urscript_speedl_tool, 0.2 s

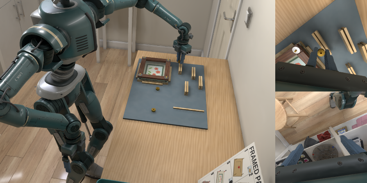R -225 987 791, 0 100 -1, 35 1 94, 110. L 292 924 1504, 0 100 -1, 58 -1 -82, 21. Base. Camera 1003, 2 61 79, 100 -4 0

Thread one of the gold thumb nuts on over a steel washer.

speedl(in_tool([0.000, 0.000, 0.000, 0.00, 0.00, 0.00]), a=5) # right
rq_move(0) # right
speedl(in_tool([-0.043, -0.146, -0.067, -0.03, 0.02, -1.89]), a=5) # left
rq_move(255) # left
set_base([0.000, 0.000, 0.00])
